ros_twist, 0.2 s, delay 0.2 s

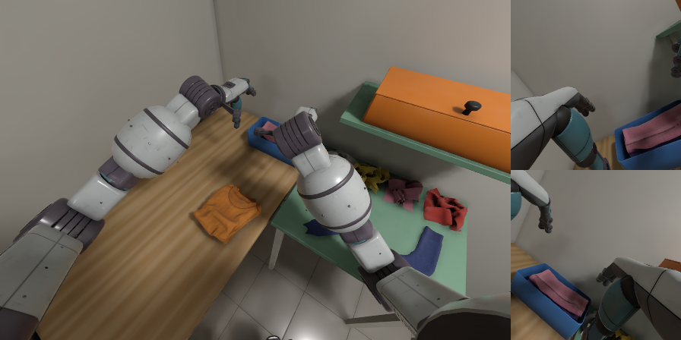R 648 -221 236, 31 -19 -93, 79 -49 37, 119, tips 21 -14 152, 30 129 154, 6 131 155. L 812 -46 255, 38 -22 -90, -76 48 -44, 119, tips 21 14 152, 30 -130 153, 5 -130 155. Base. Head -7 51. Camera 156 -9 694, 62 -8 -78, -12 -99 0

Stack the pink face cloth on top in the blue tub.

right_twist: {linear: {x: 0.000, y: 0.000, z: 0.000}, angular: {x: 0.02, y: 0.00, z: -0.01}}
right_gripper: {position: 0.119}
right_thumb: {thumb_x: 0.000, thumb_y: 0.000, thumb_z: 0.000}
right_index: {index_x: 0.000, index_y: 0.000, index_z: 0.000}
right_middle: {middle_x: 0.000, middle_y: 0.000, middle_z: 0.000}
left_twist: {linear: {x: -0.004, y: 0.001, z: -0.001}, angular: {x: -0.02, y: 0.01, z: -0.02}}
left_gripper: {position: 0.119}
left_thumb: {thumb_x: 0.000, thumb_y: 0.000, thumb_z: 0.000}
left_index: {index_x: 0.000, index_y: 0.000, index_z: 0.000}
left_middle: {middle_x: 0.000, middle_y: 0.000, middle_z: 0.000}
cmd_vel: {linear: {x: 0.000, y: 0.000}, angular: {z: 0.00}}
head: {pan: 0.00, tilt: 0.00}
